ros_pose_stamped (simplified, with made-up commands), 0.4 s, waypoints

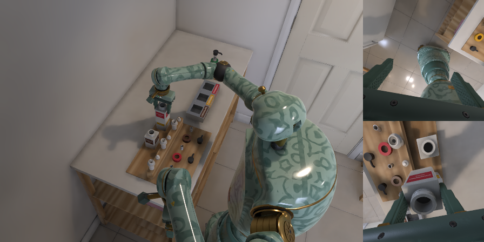R 501 -357 228, 1 1 -100, 97 -23 1, 55. L 350 218 408, 0 0 -100, 0 -100 0, 110. Base. Camera 300 562 1292, 7 -63 -77, -99 -15 3
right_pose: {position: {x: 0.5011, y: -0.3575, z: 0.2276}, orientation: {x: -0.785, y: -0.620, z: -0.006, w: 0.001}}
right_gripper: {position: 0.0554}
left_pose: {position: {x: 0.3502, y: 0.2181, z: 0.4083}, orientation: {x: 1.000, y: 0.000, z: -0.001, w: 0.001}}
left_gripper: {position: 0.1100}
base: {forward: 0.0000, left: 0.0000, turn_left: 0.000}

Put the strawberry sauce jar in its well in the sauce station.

right_pose: {position: {x: 0.4333, y: -0.4921, z: 0.2051}, orientation: {x: -0.785, y: -0.619, z: -0.005, w: 0.002}}
right_gripper: {position: 0.0500}
left_pose: {position: {x: 0.3501, y: 0.2182, z: 0.4083}, orientation: {x: 1.000, y: 0.000, z: -0.001, w: 0.000}}
base: {forward: 0.0000, left: -0.0001, turn_left: 0.000}
